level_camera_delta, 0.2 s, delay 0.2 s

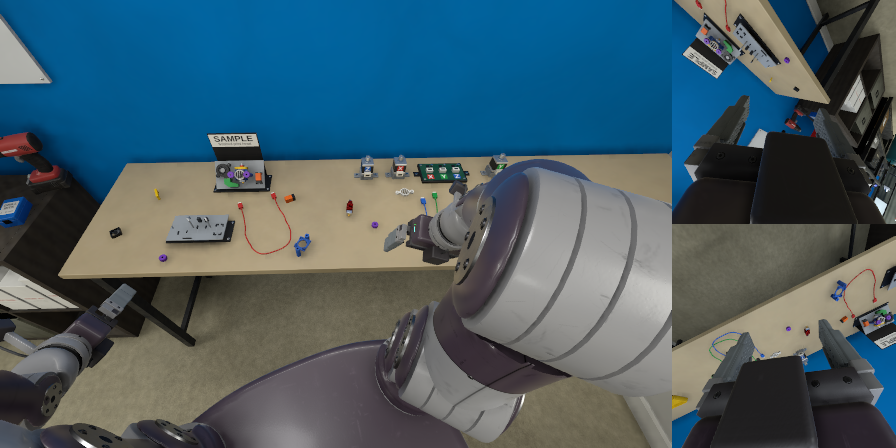R 158 514 329, -22 93 31, -96 -26 11, 94. L -447 552 214, -25 60 76, -72 41 -56, 94. Base. Camera 772, 0 79 61, 100 0 0

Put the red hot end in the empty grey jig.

R499500501500500500500 L499501501 B600558485
